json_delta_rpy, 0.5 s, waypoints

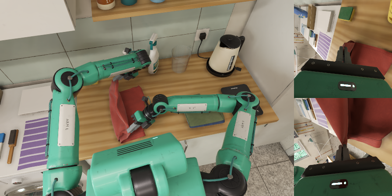R 404 47 975, -23 73 -65, 19 -62 -76, 3. L 681 102 1040, 8 70 -71, 21 -71 -67, 3. Base. Camera -24 -6 1871, 56 -4 -83, -10 -99 -2

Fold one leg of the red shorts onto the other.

{"right": {"position": {"x": 7.4, "y": -24.1, "z": -21.0}, "rotation": {"roll": -1.3, "pitch": -0.7, "yaw": 0.0}, "grip": 0.00}, "left": {"position": {"x": 13.1, "y": -48.2, "z": -44.9}, "rotation": {"roll": -3.0, "pitch": -2.9, "yaw": -1.2}, "grip": 0.00}}
